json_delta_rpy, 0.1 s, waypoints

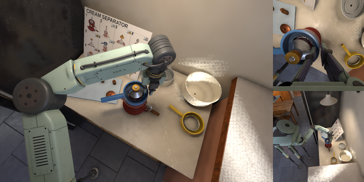R 726 64 177, -2 2 -100, 66 -75 -3, 14. Base. Camera 473 -26 690, 38 23 -90, 58 -81 4

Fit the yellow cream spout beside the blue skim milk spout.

{"arm": {"position": {"x": 1.2, "y": -26.3, "z": 19.9}, "rotation": {"roll": 0.1, "pitch": 0.0, "yaw": 0.0}, "grip": 0.19}, "base": {"forward": 0.1, "left": 0.0, "turn_left": 0.0}}
